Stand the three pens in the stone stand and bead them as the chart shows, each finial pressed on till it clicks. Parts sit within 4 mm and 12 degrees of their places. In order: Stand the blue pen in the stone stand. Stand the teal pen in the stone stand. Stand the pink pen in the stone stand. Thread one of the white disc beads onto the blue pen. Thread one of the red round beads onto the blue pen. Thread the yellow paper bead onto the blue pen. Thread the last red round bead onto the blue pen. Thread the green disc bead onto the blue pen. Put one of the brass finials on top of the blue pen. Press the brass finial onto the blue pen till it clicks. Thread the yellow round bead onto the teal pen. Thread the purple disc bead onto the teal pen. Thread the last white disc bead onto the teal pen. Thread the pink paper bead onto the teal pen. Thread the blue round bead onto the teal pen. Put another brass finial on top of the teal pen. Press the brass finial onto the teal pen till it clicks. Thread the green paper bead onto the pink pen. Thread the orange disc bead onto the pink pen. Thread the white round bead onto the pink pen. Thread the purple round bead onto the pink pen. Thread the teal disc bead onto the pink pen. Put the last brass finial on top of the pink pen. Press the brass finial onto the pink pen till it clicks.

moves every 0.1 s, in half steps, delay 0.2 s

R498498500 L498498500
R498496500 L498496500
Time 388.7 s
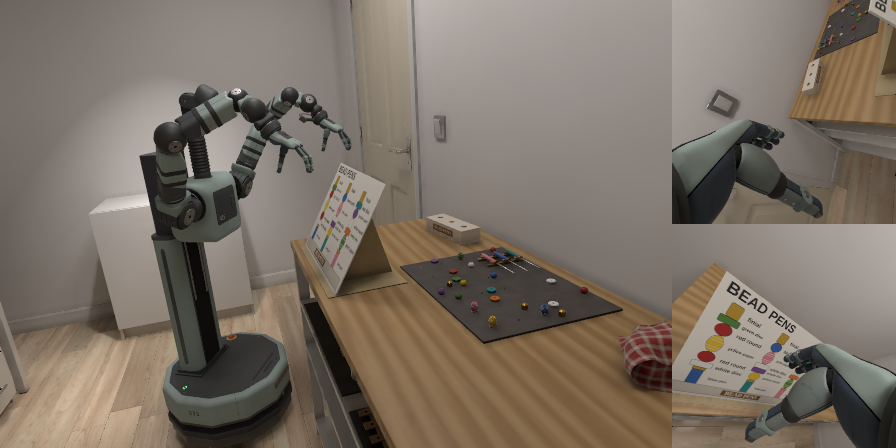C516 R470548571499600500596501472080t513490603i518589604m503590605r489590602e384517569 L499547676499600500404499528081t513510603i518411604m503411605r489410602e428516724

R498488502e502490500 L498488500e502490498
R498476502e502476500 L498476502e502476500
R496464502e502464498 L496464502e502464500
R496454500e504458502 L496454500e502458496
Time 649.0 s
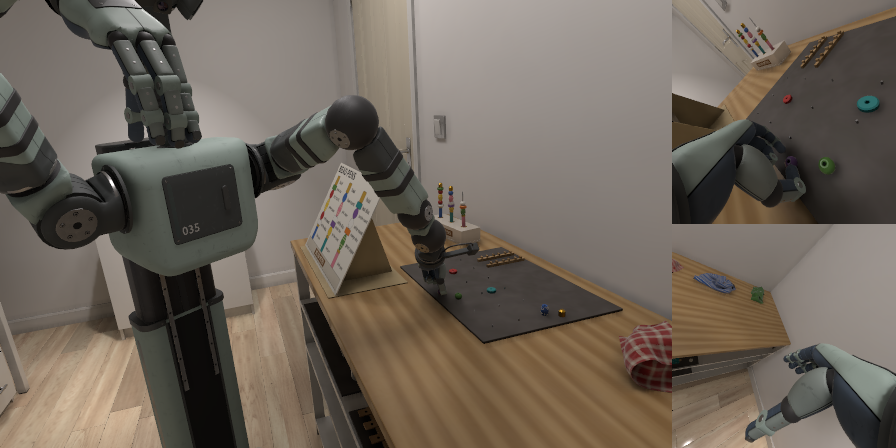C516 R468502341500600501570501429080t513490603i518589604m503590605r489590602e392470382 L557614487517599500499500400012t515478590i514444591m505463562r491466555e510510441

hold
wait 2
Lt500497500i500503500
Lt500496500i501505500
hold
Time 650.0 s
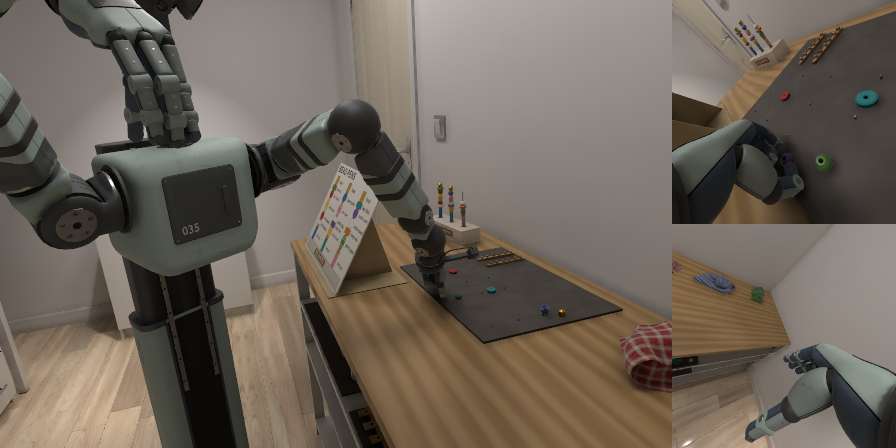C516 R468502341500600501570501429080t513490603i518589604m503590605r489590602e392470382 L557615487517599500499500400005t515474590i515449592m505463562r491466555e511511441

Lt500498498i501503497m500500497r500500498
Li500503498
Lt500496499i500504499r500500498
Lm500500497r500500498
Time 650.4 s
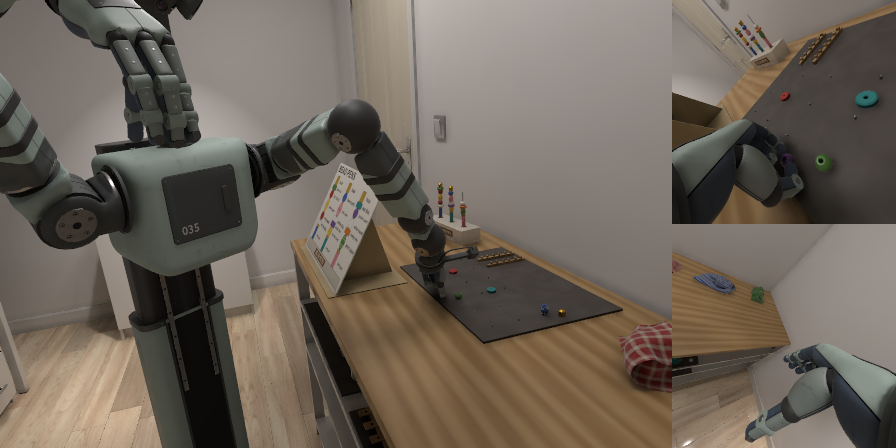C516 R468502341500600501570501429080t513490603i518589604m503590605r489590602e392470382 L557615487517599500499500400005t515474590i515450591m505463560r491466553e511511441

Lr500500498
Li501504498m500500497r500500498
L499496502t501496499m500500497r500500498
L499488502
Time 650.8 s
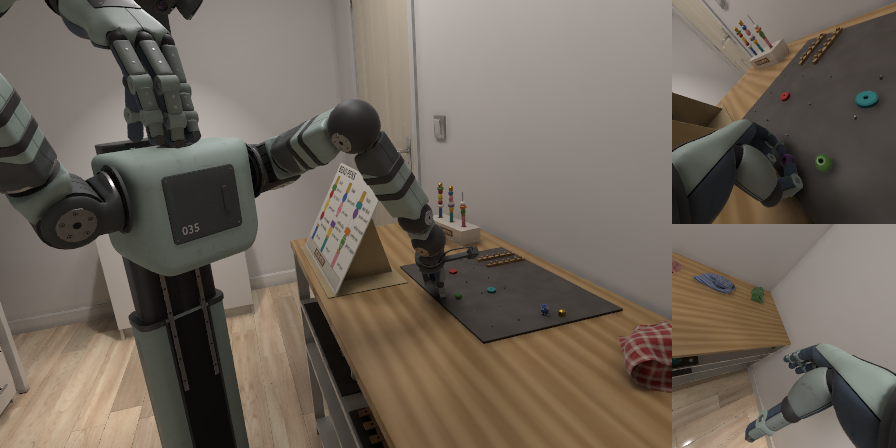C516 R468502341500600501570501429080t513490603i518589604m503590605r489590602e392470382 L557615487517599500499500400004t514474590i515451592m505463557r491466551e511511441

L501472503m500499499r500499498
L500456504
L507446523501506498500
L520442555501518498500
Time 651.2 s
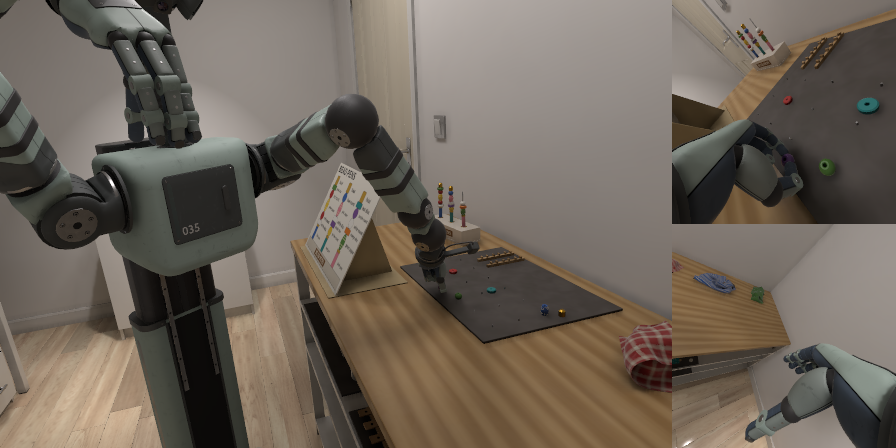C516 R468502341500600501570501429080t513490603i518589604m503590605r489590602e392470382 L557611487517599500499500400004t515474590i516451592m505463554r491465549e510509442

L530446581500528500500
L537454595500532500500
L539458600500534500500e539482550
L538458602501534498500e543482561
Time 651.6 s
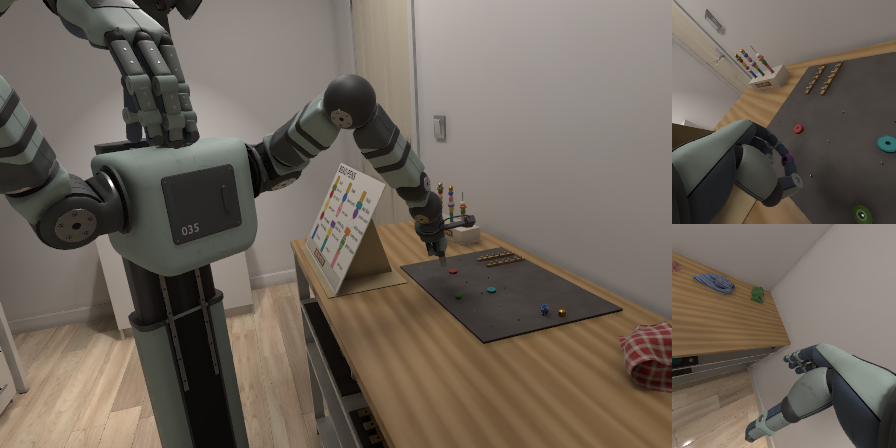C516 R468502341500600501570501429080t513490603i518589604m503590605r489590602e392470382 L562600499517599497484500401005t515474590i516451592m505462554r491465549e511501446

L536458601501534498500e545478572
L537458599501532498500e543476585
L539458600501532498500e538476593
L537460599501534498500e532480600
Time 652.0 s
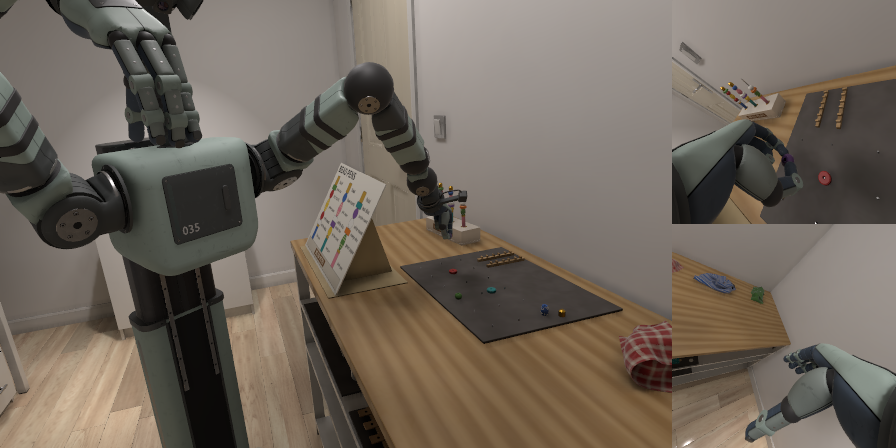C516 R468502341500600501570501429080t513490603i518589604m503590605r489590602e392470382 L570592521516599493460500408005t515474590i516451592m505462554r491465549e520496459

L537460599500534500500e526484605
L537458599500534500500e518488607
L537458599501534498500
L535458599501534498500
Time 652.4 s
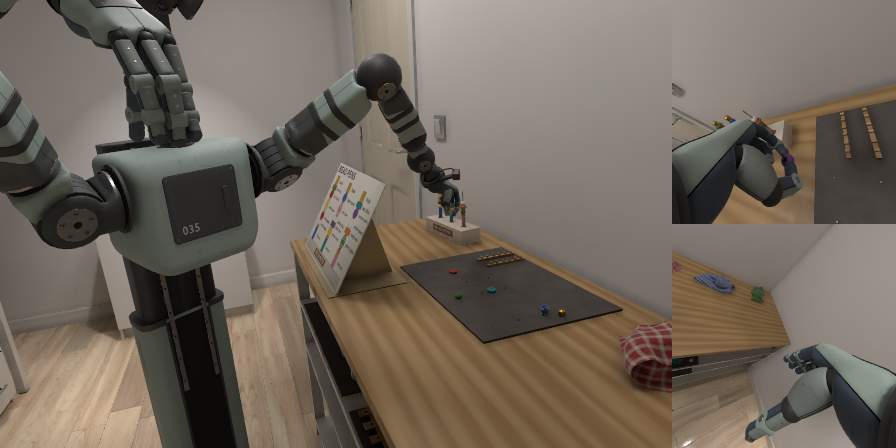C516 R469502342500600501570501429080t513490603i518589604m503590605r489590602e392470382 L579583542513598489439499421005t515474590i516451592m505462554r491465549e527492481

L535462599501534498500
L533466598501534498500
L533476593500530500500
L531486588500526500500
